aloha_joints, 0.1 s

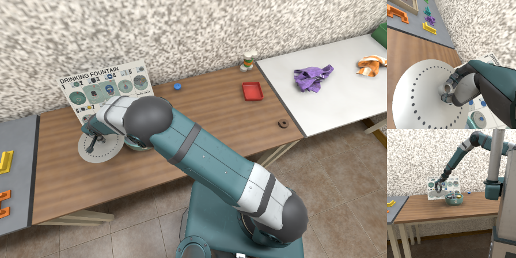R joints -70 59 79 5 0, 288 653 175, 0 1 -100, 35 94 1, 26, tips 15 24 124, 22 66 126, 4 63 125. Torso joints 811. Base. Camera 3 183 923, 46 7 -88, 15 -99 0
[-1.214, 1.025, 1.375, 0.088, -0.001, 0.27, 0.015, 0.024, 0.124, 0.022, 0.066, 0.126, 0.004, 0.063, 0.125, 0.811, 0.000, 0.000, 0.000]

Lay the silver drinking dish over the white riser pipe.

[-1.142, 0.931, 1.500, 0.062, 0.009, 0.11, 0.017, 0.041, 0.120, 0.021, 0.054, 0.123, 0.004, 0.059, 0.124, 0.811, 0.000, 0.000, -0.001]
